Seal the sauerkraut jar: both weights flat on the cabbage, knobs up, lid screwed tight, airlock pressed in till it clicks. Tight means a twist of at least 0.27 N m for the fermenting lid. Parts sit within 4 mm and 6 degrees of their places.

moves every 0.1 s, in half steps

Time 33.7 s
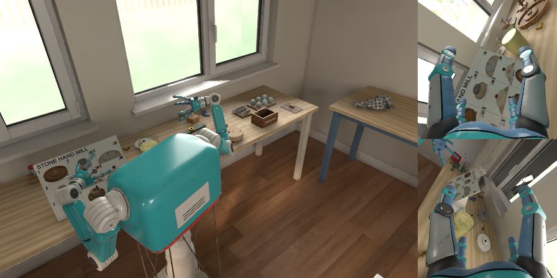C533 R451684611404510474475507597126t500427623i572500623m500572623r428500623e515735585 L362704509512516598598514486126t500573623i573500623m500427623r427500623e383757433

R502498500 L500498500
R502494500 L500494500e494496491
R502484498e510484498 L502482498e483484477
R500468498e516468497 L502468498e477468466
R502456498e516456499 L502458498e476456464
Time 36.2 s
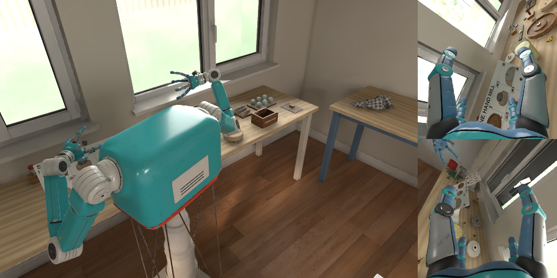C533 R451649611404510474475507597126t500427623i572500623m500572623r428500623e522698583 L360669509511517598598514486124t500569624i569500624m500431624r431500624e366715412

L449482512482494500500t500489500i489500500m500511500r511500500
L434476516472492502500t500491500i489500500m500511500r511500500
L424472516462488504500t500494500i489500500m500511500r511500500
L421470514458484505500t500495500i489500500m500511500r511500500
L424468509458482506500t500495500i489500500m500511500r511500500
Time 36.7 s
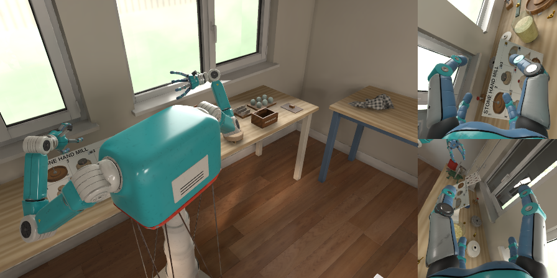C533 R451649612404510474475507597126t500427623i572500623m500572623r428500623e522697583 L343664513502544590599513491096t500556624i553500624m500447624r447500623e344697421

L424468505459480508500t500494500i489500500m500511500r511500500
L420468500459476508500t500493500i489500500m500511500r511500500
L413466493461474508500t500492500i495500500m500505500r505500500
L404462479464472505500t500491500i495500500m500505500r505500500
L398458460470468504500t500491500i496500500m500504500r504500500e469406486
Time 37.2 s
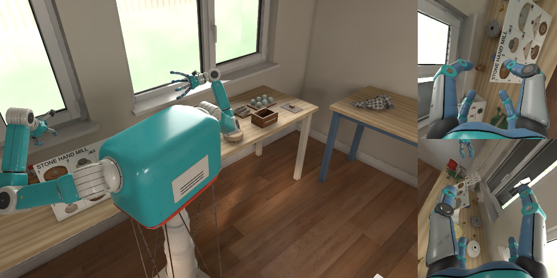C533 R451649612404510474475508597126t500427623i572500623m500572623r428500623e522697583 L316655510479574563598519510071t500544624i540500624m500460624r460500624e330671428

L405460434476468503500t500499499i494500499m500506499r506500499e475410456
L418464411480468500500t500489498i480500495m500520495r520500495e484420432
L441472392484468499500t500496499i495500499m500505499r505500499e494426411
L461484381485470499500t500486498i487500497m500513497r513500497e508436388
L482500373487470498500t500502501i510500502m500490502r490500502e519458392
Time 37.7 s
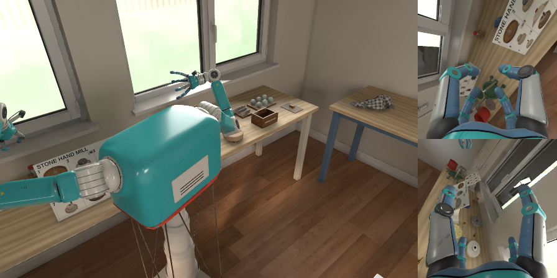C533 R451649612404510474475507597126t500427623i572500623m500572623r428500623e522697583 L298649483463584541591523535045t500532622i526500621m500474621r474500621e327650408

L496512370487472498500e529476392
L507530376486474501500e543470383
L514544389486474503500e551470391
L517560413487476505500
L512570440487482507500
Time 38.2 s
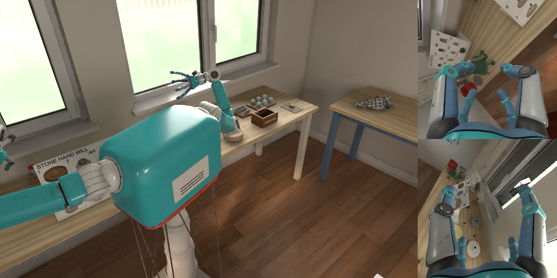C533 R451649611404510474475507597126t500427623i572500623m500572623r428500623e522697583 L300662454453586520580531552062t500538623i537500623m500463623r463500623e338643379

L506558470491488506500
L502538491495494503500
L502516498
L502502498500498500500
hold
